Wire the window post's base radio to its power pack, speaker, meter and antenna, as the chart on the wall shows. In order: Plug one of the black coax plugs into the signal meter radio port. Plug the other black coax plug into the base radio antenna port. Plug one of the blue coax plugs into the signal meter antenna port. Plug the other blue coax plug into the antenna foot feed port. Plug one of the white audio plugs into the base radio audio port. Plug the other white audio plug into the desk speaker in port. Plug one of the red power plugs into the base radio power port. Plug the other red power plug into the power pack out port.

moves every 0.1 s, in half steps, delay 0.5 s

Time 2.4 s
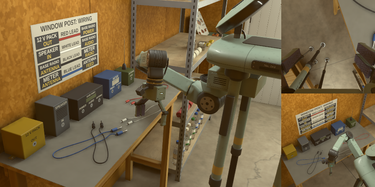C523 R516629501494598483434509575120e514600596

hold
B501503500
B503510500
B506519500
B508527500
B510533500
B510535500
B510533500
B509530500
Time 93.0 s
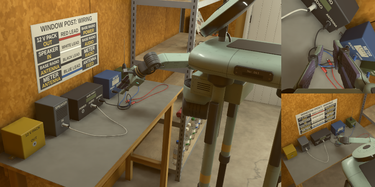C523 R486635600446578531472448581024e599608620

R541542548467470483500
R529550536477476490500e501522502
R514544518489486494500e507498497
R504528505497494497500
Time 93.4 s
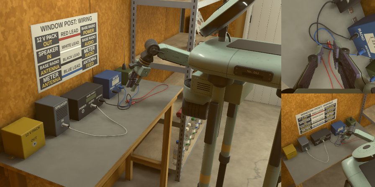C523 R498637614464593500441477578024e602617620

R499514498
hold
R500500500
hold
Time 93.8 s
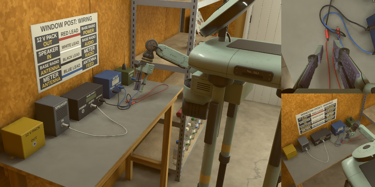C523 R505646623477594474425500567024e602622621

R497502497504500499500
R493504492505498496500
R487510484513494490500
R480518478523492482500
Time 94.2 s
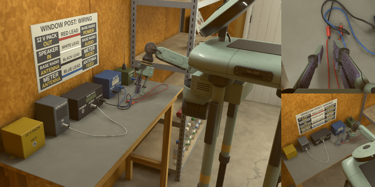C523 R505648623478594473424501565024e602623621

R480528476528490478500
R487540484524490480500
R495542493516494487500
R499530498
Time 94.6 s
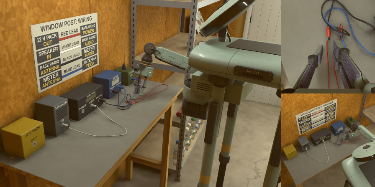C523 R504649621481596478423500564024e600620622

R500516500
hold
R499506496
R492506490
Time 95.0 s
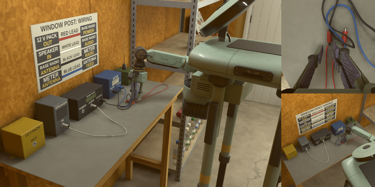C523 R501657618496600494419500559024e592615623

R490506485
R490506485
R493506488498498501476
hold
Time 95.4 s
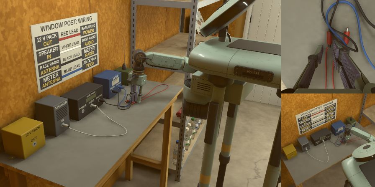C523 R501659618496600495419500559024e592615623

hold
R499506496
hold
R501506497497500499500
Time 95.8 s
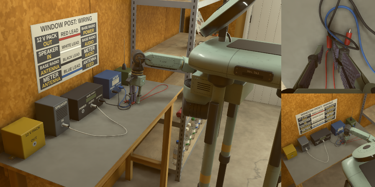C523 R499659615496600496419499559023e591614624

hold
hold
hold
hold
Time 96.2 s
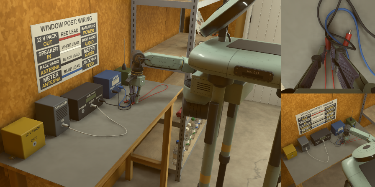C523 R499659615495600496419499559011e591615624

R504502500
R512498504497498499500
R523494499497490499500
R533490491499480498500
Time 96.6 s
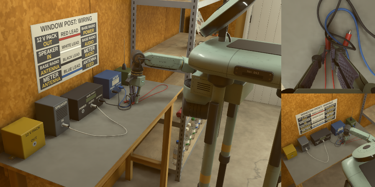C523 R499659615495600496419499559011e591615624

R530492479500472500500
R522498470500472500500
R512506476499480498500
R504510488499490498510
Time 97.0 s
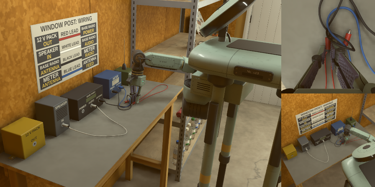C523 R501658615496600494417500556011e593615623

R500508496500498500506
R499502498500500500500
hold
hold
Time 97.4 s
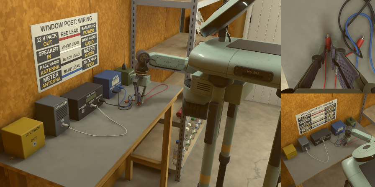C523 R506658610497600494408500540011e596616622

R499504498
R499506496498500501483
R499504496
R499502498500500500500
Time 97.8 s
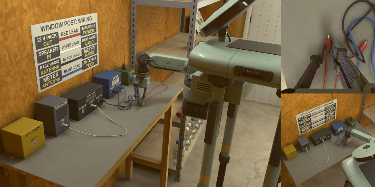C523 R506659610498600494408500539017e596617623

hold
hold
hold
hold
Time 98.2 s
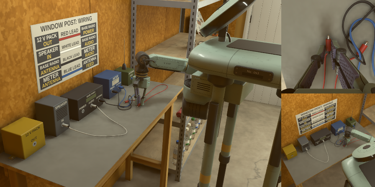C523 R506659609497600493408500539012e596617623

hold
R500486500
R500468500501502502500e505460491
R497442497505512507500e514430481
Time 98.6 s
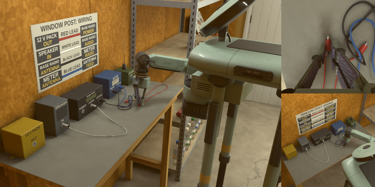C523 R506659609497600494408500539011e596617623

R491422493510524513500e519430477
R479426478513534523500
R466442464518538529500e510472487
R456460455518540536500e503482492
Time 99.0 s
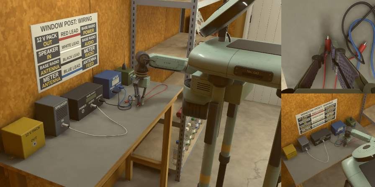C523 R506656609497600494408500539011e596614622

R451474448515540537500
R448482445507542540500
R446488440498542539500
R444492436486542536500
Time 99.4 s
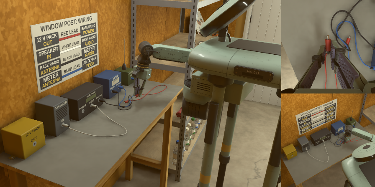C523 R502642605482598507421481558011e599602618

R444496434478540530500e447490513
R444498434472540528500e440498517
R442500435468538528500e428512520
R439502434468536528500e421522523
